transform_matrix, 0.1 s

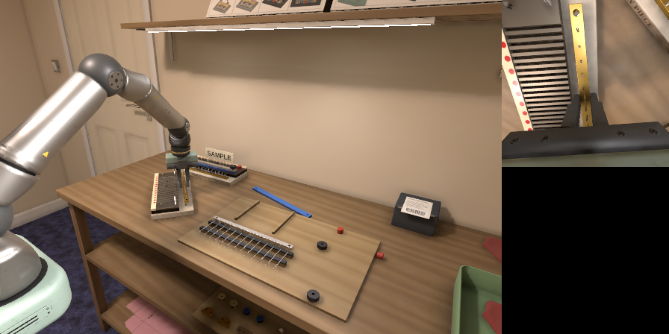R 634 77 851, 0 0 -100, 77 -64 0, 16. Base. Camera -67 -711 1343, 76 52 -38, 57 -82 0
matrix: 0.644 0.765 0.000 0.634 0.765 -0.644 -0.003 0.077 -0.002 0.002 -1.000 0.851; gripper: 0.016
base: 0.000 0.000 0.000

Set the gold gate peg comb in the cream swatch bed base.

matrix: 0.654 0.756 0.000 0.634 0.756 -0.654 -0.003 0.077 -0.002 0.002 -1.000 0.848; gripper: 0.000
